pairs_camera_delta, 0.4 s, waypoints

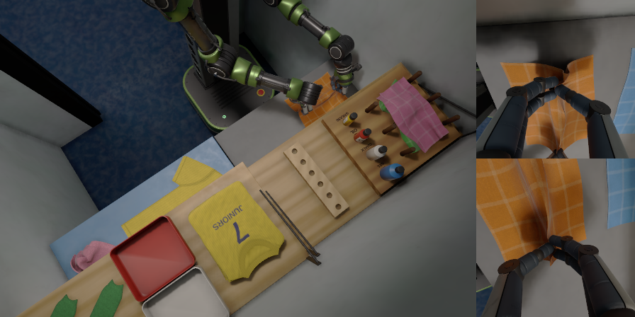R 292 -216 1405, 26 35 90, 39 81 -43, 0, tips 0 -11 143, 12 -1 145, -12 2 143. L 440 -313 1425, 8 21 98, 43 88 -22, 0, tips 0 7 142, 12 -4 145, -12 -5 144. Base. Camera 1376, 0 -19 -98

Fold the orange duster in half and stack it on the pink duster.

R: position x=-5 y=-11 z=-29 rotation rx=-4.1 ry=+8.0 rz=-0.4 thumb thumb_x=+0 thumb_y=+15 thumb_z=-7 index index_x=+0 index_y=-15 index_z=-8 middle middle_x=+0 middle_y=-7 middle_z=-3 | L: position x=-5 y=-6 z=-29 rotation rx=-0.3 ry=+0.7 rz=+0.0 thumb thumb_x=+0 thumb_y=-11 thumb_z=-5 index index_x=+0 index_y=+12 index_z=-5 middle middle_x=+0 middle_y=+9 middle_z=-4 | base forward=+0 left=+0 turn_left=+0.0
